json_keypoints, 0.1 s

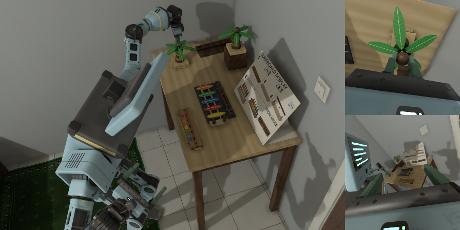R 361 -278 436, 33 94 -7, 86 -33 -39, 110. L 105 828 164, 1 0 -100, -47 88 -1, 31. Base. Camera 694 -772 1379, -27 61 -74, 95 29 -10
{"right": {"points": [321.5, -391.0, 444.6, 304.6, -256.7, 461.8, 416.5, -299.0, 411.1]}, "left": {"points": [103.6, 828.7, 283.9, 93.5, 850.7, 163.7, 117.1, 805.9, 164.2]}, "base": [0.0, 0.0, 0.000]}

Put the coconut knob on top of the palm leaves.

{"right": {"points": [321.9, -391.1, 444.7, 305.0, -256.7, 461.8, 416.8, -299.1, 410.8]}, "left": {"points": [103.6, 828.8, 278.9, 94.6, 848.5, 158.7, 116.0, 808.1, 159.2]}, "base": [-0.2, 0.1, 0.000]}
